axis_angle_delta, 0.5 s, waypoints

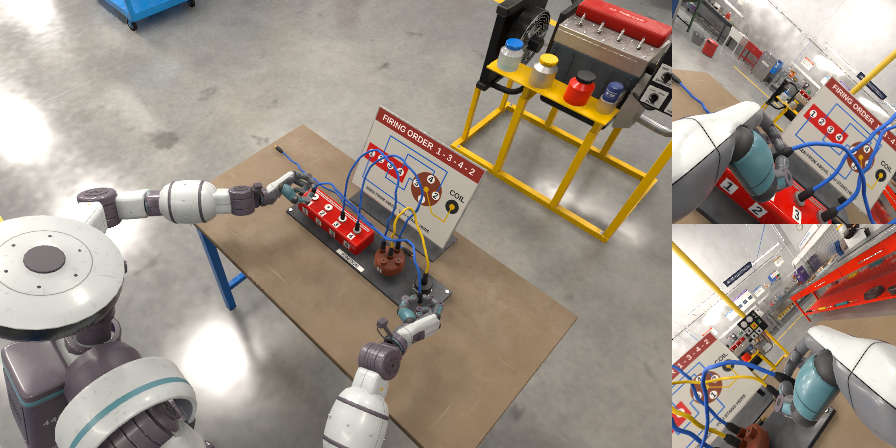R 805 -287 157, 69 67 -29, 70 -71 1, 1, tips 24 43 132, 27 71 135, 9 56 78. L 841 223 145, 57 -77 -29, -80 -59 -1, 0, tips 24 -45 132, 27 -73 135, 9 -56 78. Base. Camera 173 -640 1369, 41 46 -79, 75 -66 0

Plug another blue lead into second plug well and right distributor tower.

right position: 2.9 4.4 -1.5; rotation: 0.55 -0.50 -0.67 1.0; gripper: 0.0; thumb: 0.4 1.5 -0.7; index: 0.3 -1.4 -0.8; middle: 0.0 0.0 0.0
left position: 6.6 2.0 -1.4; rotation: -0.78 -0.37 0.50 2.3; thumb: 0.3 -1.5 -0.6; index: 0.3 1.4 -0.7; middle: 0.0 0.0 0.0
base: 0.0 0.0 0.0
